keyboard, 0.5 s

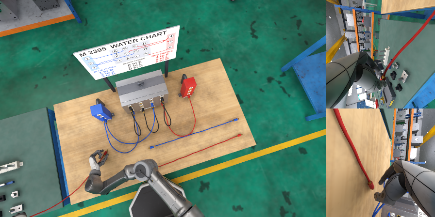R -382 1310 20, 48 64 60, -79 1 62, 14, tips 15 29 134, 17 72 136, 7 47 80, -11 43 71. L -788 1166 -344, -74 64 -21, 27 0 -96, 2, tips 17 -38 134, 19 -64 136, 7 -49 68, -11 -47 60. Base. Camera 1350, 1 97 24, 100 -1 0

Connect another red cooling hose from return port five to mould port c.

R> a5 f26 s2 q5 x8 thumb 1 5 1 index 0 -7 0 L> x2 thumb 1 0 0 index 0 -1 0
